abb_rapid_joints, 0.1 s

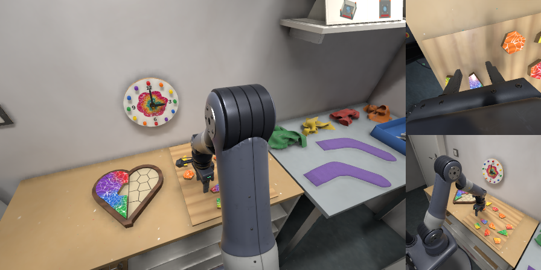R joints 5 34 99 0 48 -100, 463 -30 71, -1 1 -100, 100 9 -1, 58. Torso joints 472. Base. Camera 22 125 709, 73 -26 -63, -34 -94 0
MoveAbsJ [4.5,34.2,98.7,0.5,47.7,-100.1], vmax, fine, tool0;
g_MoveTo 57.8;
Set_torso [472.3];
Set_base [0.0,0.0,0.0];

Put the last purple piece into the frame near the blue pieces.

MoveAbsJ [10.9,34.5,98.7,-0.5,47.5,-114.8], vmax, fine, tool0;
Set_base [0.0,-0.1,0.0];
